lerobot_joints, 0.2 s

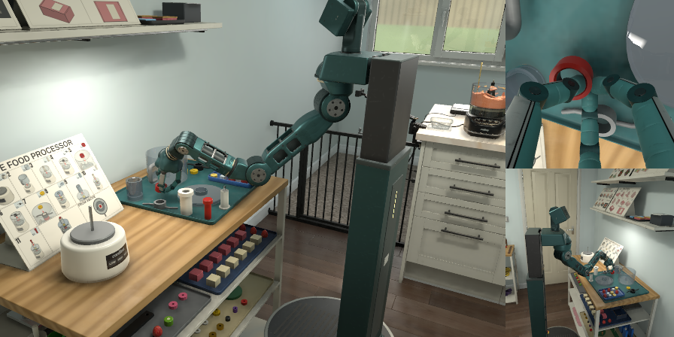R joints -39 40 81 -38 -80 -137, 586 296 48, 26 -1 -97, -95 18 -26, 2, tips 0 -12 152, 7 4 151, -7 4 151. Torso joints 551. Base. Camera -502 1383 699, 51 -79 -35, -83 -55 2
{"j1.pos": -39.3, "j2.pos": 40.3, "j3.pos": 80.6, "j4.pos": -38.1, "j5.pos": -79.9, "j6.pos": -137.0, "grip.pos": 1, "thumb_x.pos": 0.0, "thumb_y.pos": -11.6, "thumb_z.pos": 152.1, "index_x.pos": 7.2, "index_y.pos": 4.2, "index_z.pos": 150.6, "middle_x.pos": -7.0, "middle_y.pos": 4.1, "middle_z.pos": 151.3, "t1.pos": 551.3, "forward.pos": 0.0, "left.pos": 0.0, "turn_left.pos": 0.0}

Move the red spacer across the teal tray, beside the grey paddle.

{"j1.pos": -39.5, "j2.pos": 38.6, "j3.pos": 78.4, "j4.pos": -38.6, "j5.pos": -76.9, "j6.pos": -134.3, "grip.pos": 0, "thumb_x.pos": 0.0, "thumb_y.pos": 4.8, "thumb_z.pos": 142.7, "index_x.pos": -3.8, "index_y.pos": -7.8, "index_z.pos": 141.6, "middle_x.pos": 6.0, "middle_y.pos": -8.9, "middle_z.pos": 140.4, "t1.pos": 551.4, "forward.pos": 0.0, "left.pos": 0.0, "turn_left.pos": 0.0}
